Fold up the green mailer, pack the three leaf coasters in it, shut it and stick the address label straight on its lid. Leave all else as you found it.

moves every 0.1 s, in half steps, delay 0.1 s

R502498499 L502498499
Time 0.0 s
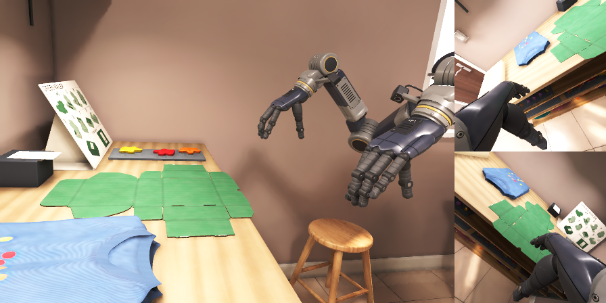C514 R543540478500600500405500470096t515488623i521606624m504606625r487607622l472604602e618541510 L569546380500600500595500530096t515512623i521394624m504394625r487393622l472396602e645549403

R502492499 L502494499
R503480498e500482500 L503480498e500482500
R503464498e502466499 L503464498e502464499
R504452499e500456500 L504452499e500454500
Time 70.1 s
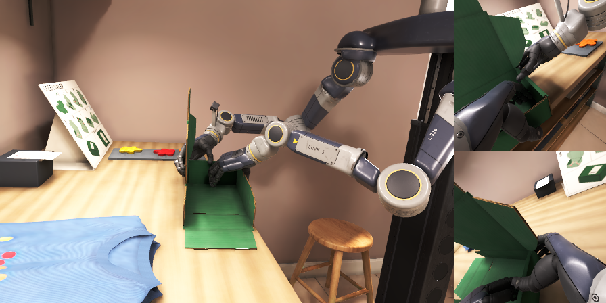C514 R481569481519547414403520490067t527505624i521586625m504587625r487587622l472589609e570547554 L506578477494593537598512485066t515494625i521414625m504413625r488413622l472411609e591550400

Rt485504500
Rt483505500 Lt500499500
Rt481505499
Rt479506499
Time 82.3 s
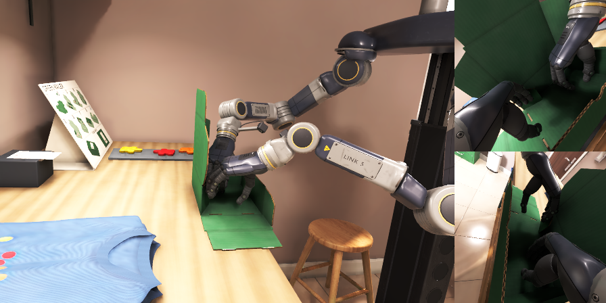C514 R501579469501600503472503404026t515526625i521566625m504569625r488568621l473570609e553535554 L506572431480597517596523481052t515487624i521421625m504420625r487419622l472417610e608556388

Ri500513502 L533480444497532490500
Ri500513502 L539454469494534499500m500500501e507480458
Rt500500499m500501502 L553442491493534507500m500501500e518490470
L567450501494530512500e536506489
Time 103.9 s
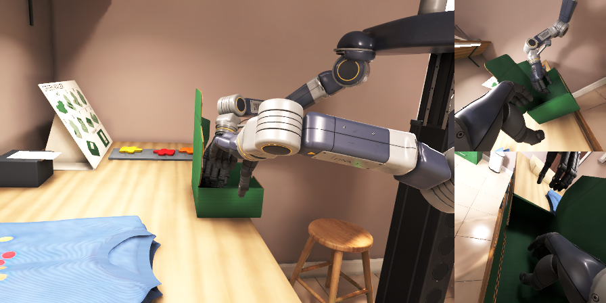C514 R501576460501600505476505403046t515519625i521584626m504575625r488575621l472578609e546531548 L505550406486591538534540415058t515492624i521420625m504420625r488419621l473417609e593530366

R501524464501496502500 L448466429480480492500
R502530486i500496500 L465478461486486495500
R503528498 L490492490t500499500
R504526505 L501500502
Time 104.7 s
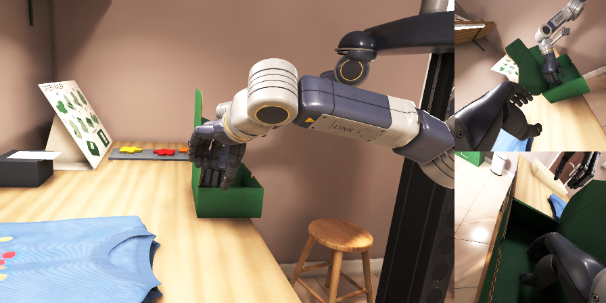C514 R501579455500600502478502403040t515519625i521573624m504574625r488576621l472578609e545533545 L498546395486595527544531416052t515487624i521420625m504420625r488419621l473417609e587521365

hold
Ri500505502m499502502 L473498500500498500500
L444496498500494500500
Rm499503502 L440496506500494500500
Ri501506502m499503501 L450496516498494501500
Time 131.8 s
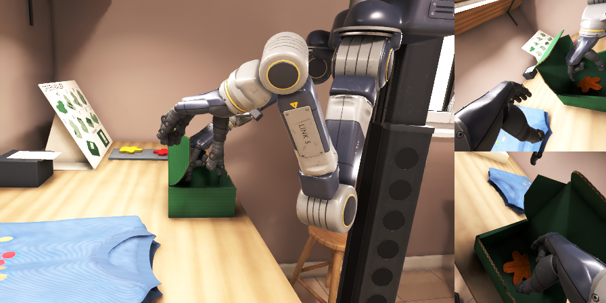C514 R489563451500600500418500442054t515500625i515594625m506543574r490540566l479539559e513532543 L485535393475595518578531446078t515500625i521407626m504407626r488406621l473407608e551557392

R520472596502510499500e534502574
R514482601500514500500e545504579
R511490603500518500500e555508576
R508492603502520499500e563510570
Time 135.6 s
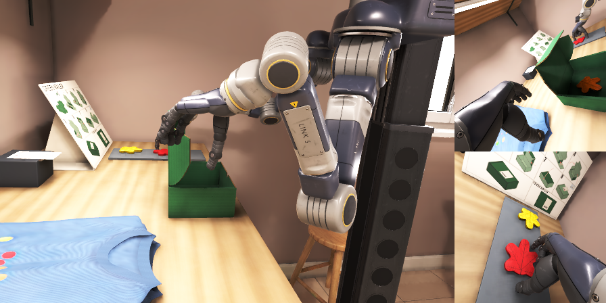C514 R445578563500600500402500521054t515499625i515594625m506543574r490540566l479539559e547534581 L485535393475595518578531446078t515500625i521407626m504407626r488406621l473407608e551557392

Rt500511500i500487500
Rt500510500i500488500
Rt500510500i500488500
Rt500510500i500501500
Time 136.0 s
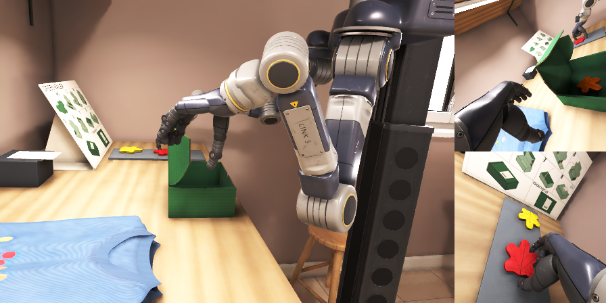C514 R445578563500600500402500521039t515509625i515582625m506543574r490540566l479539559e547534581 L485535393475595518578531446078t515500625i521407626m504407626r488406621l473407608e551557392

Rt500509500
Rt501501500i501496500
Rt501505499i501487499m500500497r500500498l500500498
Rt501510499i502482498r500500497l501500497
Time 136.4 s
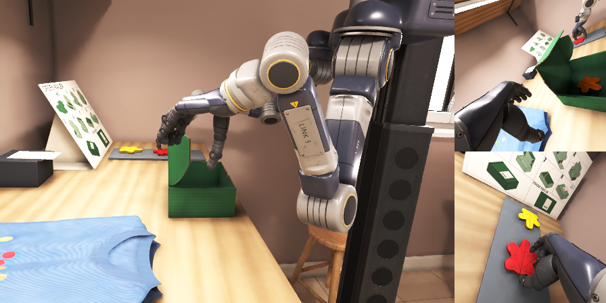C514 R445578563500600500402500521032t515513625i515578625m506543574r490540566l479539559e547534581 L485535393475595518578531446078t515500625i521407626m504407626r488406621l473407608e551557392

Rt501512498i501488498m500500497r500500497
Rt501517498i501487498m500500497r500500497l501501497
Ri501487498m500500497r500500497
Ri501486498m500500497r500500497l500500498
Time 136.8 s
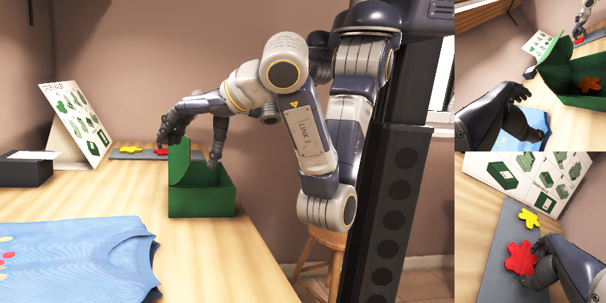C514 R445578563500600500402500521030t515514624i515576625m506543570r490540562l479540556e547534581 L485535393475595518578531446078t515500625i521407626m504407626r488406621l473407608e551557392

Rt501514498m500500497r500500497l500500498
hold
Rt501515498m500500497r500501497l500501498
hold
Rm500501497l500501498
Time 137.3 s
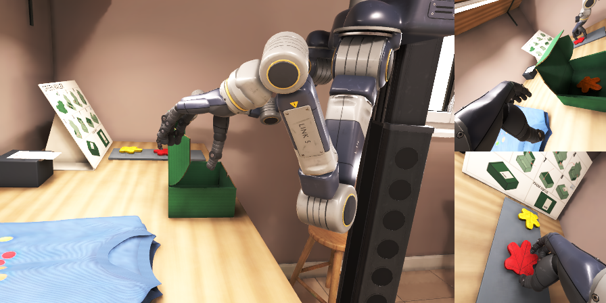C514 R445578563500600500402500521030t515514624i515576625m506543566r490540559l479540553e547534581 L485535393475595518578531446078t515500625i521407626m504407626r488406621l473407608e551557392

hold
Rr500501499l500501499
R502486499
R502460499
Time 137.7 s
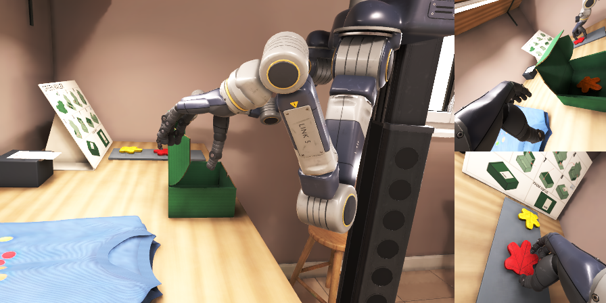C514 R445578563500600500402500521030t515515624i515576625m506544563r490541557l478542551e547534581 L485535393475595518578531446078t515500625i521407626m504407626r488406621l473407608e551557392

R504432495t501516498m500501499r499502499
R511412487500498500500e487464519
R527420468500492500500e496470518
R545450443500486500500t500513498e510492510
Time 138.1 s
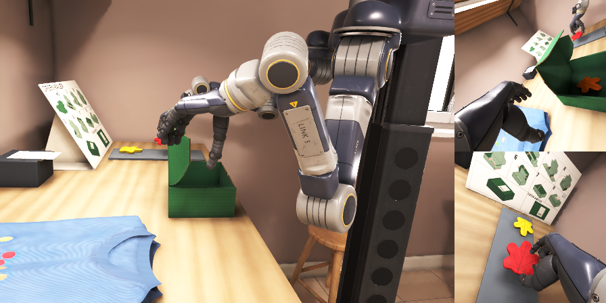C514 R448561560500600500402500518029t515516624i515575625m506545562r490543556l478542551e545528584 L485535393475595518578531446078t515500625i521407626m504407626r488406621l473407608e551557392

R558476423500480500500e517508503
R565490419499478498500e519514499
R563492417499478498500e515514497
R563492417500480500500e509512496
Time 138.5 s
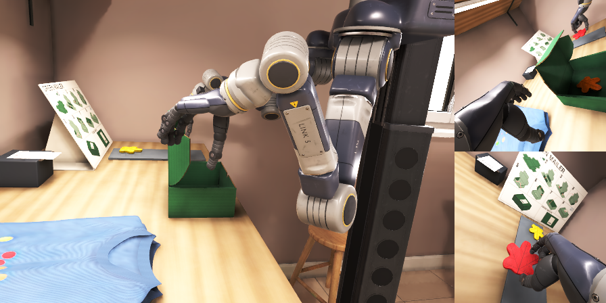C514 R461557542500600500400500503030t515516624i515575625m506545562r490543556l478542551e549530584 L485535393475595518578531446078t515500625i521407626m504407626r488406621l473407608e551557392

R563494417500480500500e504510495
R563494417499478498500
R563492417499478498500
R563492417499480498500
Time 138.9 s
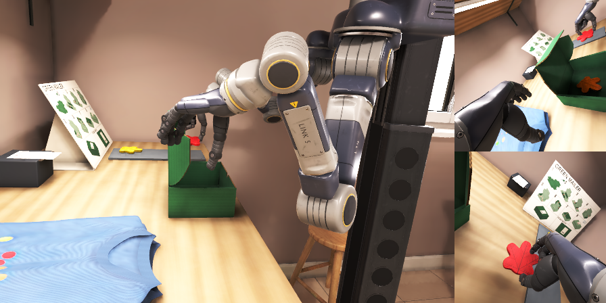C514 R475556524499600500401499487030t515516624i515575625m506545562r490543556l478542551e550533583 L485535393475595518578531446078t515500625i521407626m504407626r488406621l473407608e551557392

R563492417499478498500
R563492420500478500500e474502484
R561494417500480500500e463500480
R555494413500480500500e449500470
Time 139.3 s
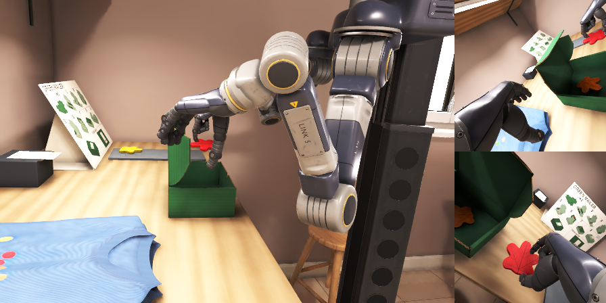C514 R487555508499600501404500473030t515516624i515575625m506545562r490543556l478542551e546534580 L485535393475595518578531446078t515500625i521407626m504407626r488406621l473407608e551557392

R543496409499478498500t501514498
R524500404499478498500
R509504400499478498500
R500506398500478500500e429490433
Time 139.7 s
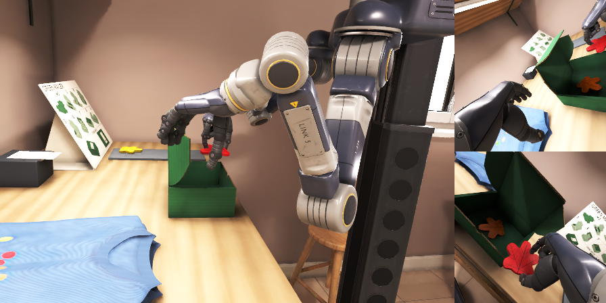C514 R494555484500600500410501456029t515516624i515575625m506545562r490543556l478542551e529534567 L485535393475595518578531446078t515500625i521407626m504407626r488406621l473407608e551557392

R494508400500480500500e435486431
R490510401498482501500e446488428
R477522410498484501500e461494437
R460540428498490501500e479502451
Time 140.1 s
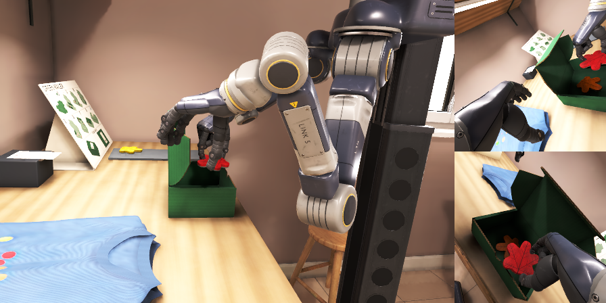C514 R492557464500600501417501444030t515516624i515575625m506545562r490543556l478542551e518532555 L485535393475595518578531446078t515500625i521407626m504407626r488406621l473407608e551557392

R459558453e496512471
R474574482e516526491
R489570498e524528505
R496552505
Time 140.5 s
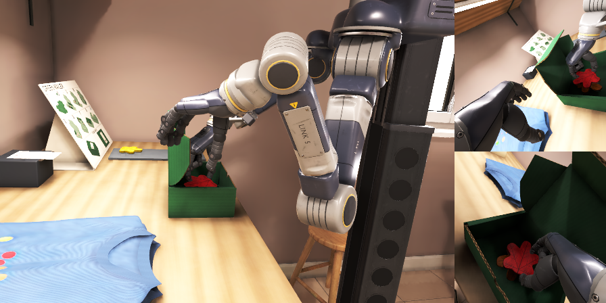C514 R485573455501600501419501442029t515516624i515575625m506545562r490543556l478542551e517536547 L485535393475595518578531446078t515500625i521407626m504407626r488406621l473407608e551557392

R499530506
hold
R501502502
hold
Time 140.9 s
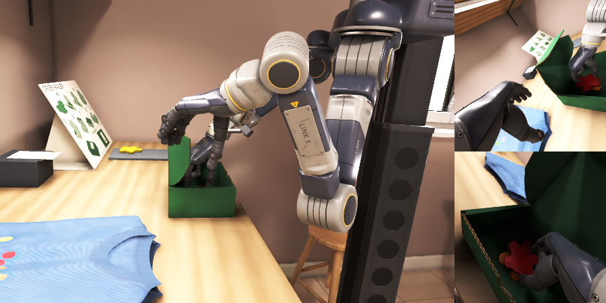C514 R484576455500600500419500442030t515515624i515575625m506545562r490543556l478542551e519537548 L486535393474595518578531446078t515500625i521407626m504407626r488406621l473407608e551557392

Rt501512498
Rt501506499i501493499
Rt500501500i500501500
Rt500499500i500502500
Rt500498500i500503500
Rt500497500i500504500
Rt500493500i500510500m500499503r500499502l500499501
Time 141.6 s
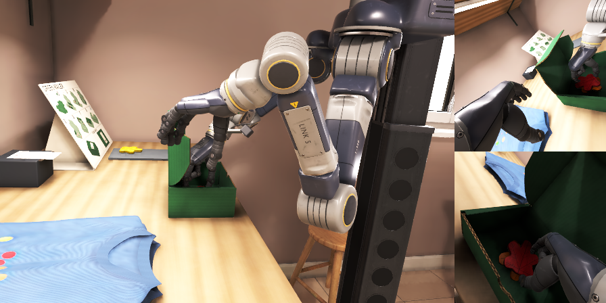C514 R484577455500600500419500442033t515512624i515576625m506545562r490543556l478542551e519538548 L485535393475595518578531446078t515500625i521407626m504407626r488406621l473407608e551557392

Rt500486500i500521500m500498507r501496503l501497503
Rt500488500i500523499m500498507r500499505l500499504
Rt500493500i501514499m500499507r500499503l500499503
Ri500501500m500500505r500501505l500501504
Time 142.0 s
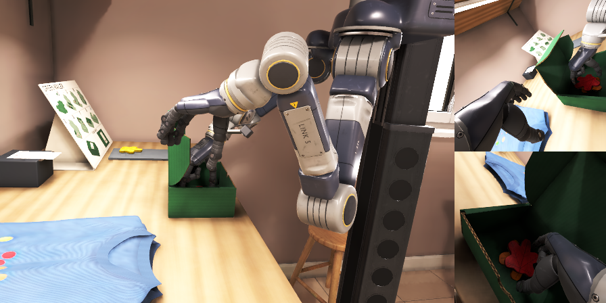C514 R484577455500600500419500442055t515500624i515598625m506543569r490541560l478540554e519538548 L485535393475595518578531446078t515500625i521407626m504407626r488406621l473407608e551557392

Ri500495501l501499504
Rm500501502r500501503l501499504
R504474502r500500502
R507430503m500500501
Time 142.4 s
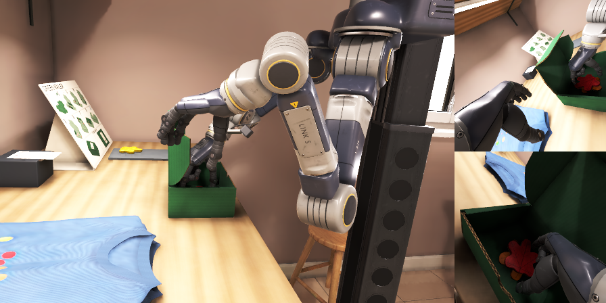C514 R484575455500600500419500442055t515499624i515595625m506544574r490541564l479539559e519537548 L485535393475595518578531446078t515500625i521407626m504407626r488406621l473407608e551557392

R519410513r500499501e475468506
R540418535r500499501e489474523
R543440563500504500500e512488543
R533464587500510500500e533500563
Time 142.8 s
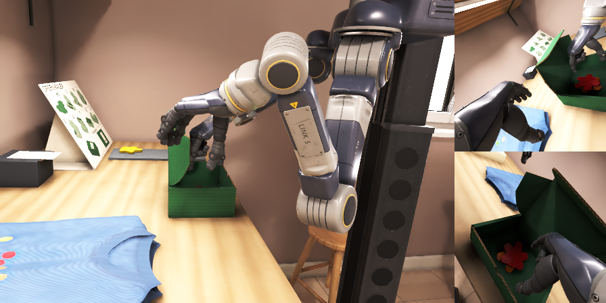C514 R490559460500600500418500442055t515499624i515594625m506543574r490540566l479539559e516532550 L485535393475595518578531446078t515500625i521407626m504407626r488406621l473407608e551557392

R522480602502514499500e550508575
R513488607502514499500e564510577
R505494605502516499500e570508576
R496496607499516498500e578502570
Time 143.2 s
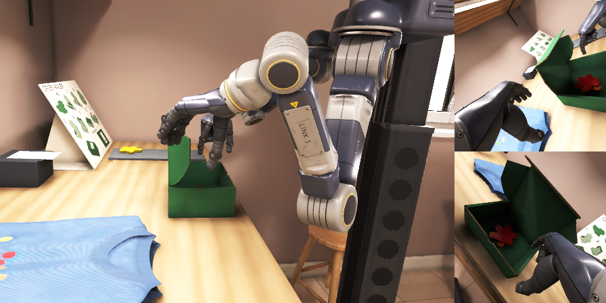C514 R494554485499600500412499453055t515499624i515594625m506543574r490540566l479539559e530534569 L485535393475595518578531446078t515500625i521407626m504407626r488406621l473407608e551557392

R476498599499516498500e571498560
R450500588502516499500e548492539
R432502576502516499500e526490523
R422504569500516500500e512488516
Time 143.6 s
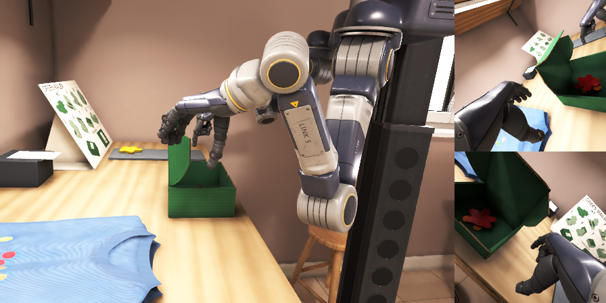C514 R486554503500600500407500462055t515499624i515594625m506543574r490540566l479539559e541534578 L486535393474595518578531446078t515500625i521407626m504407626r488406621l473407608e551557392

R419504566501516502500e500488510
R419504566501516502500e494486505
R419504566501516502500e488486504
R418504564501516502500e484484502
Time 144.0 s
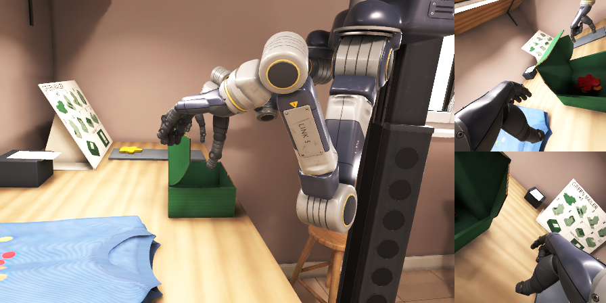C514 R465556520501600500403501475055t515499624i515594625m506543574r490540566l479539559e541530581 L485535393475595518578531446078t515500625i521407626m504407626r488406621l473407608e551557392

R420504563498516501500e479484498
R419504566498516501500e476482498
R419504566501516502500
R418504564501516502500
